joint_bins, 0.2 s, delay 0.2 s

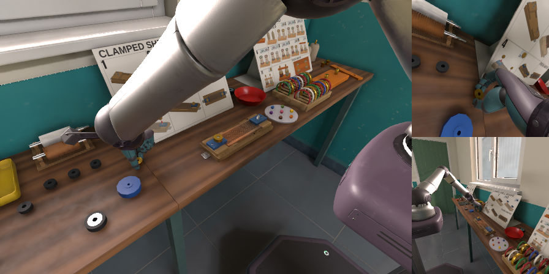R joints -60 65 -26 76 -23 36 97, 560 336 17, 0 0 -100, 87 -49 0, 23, tips 15 28 125, 24 66 125, 7 66 126, -10 40 66, -21 40 60. Torso joints 640. Base. Camera 125 452 446, 59 -50 -64, -63 -77 2

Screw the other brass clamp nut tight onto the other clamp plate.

128 125 128 129 128 130 126 14 128 132 127 128 127 128 128 127 128 128 128 127 128 128 127 128 128 128 128
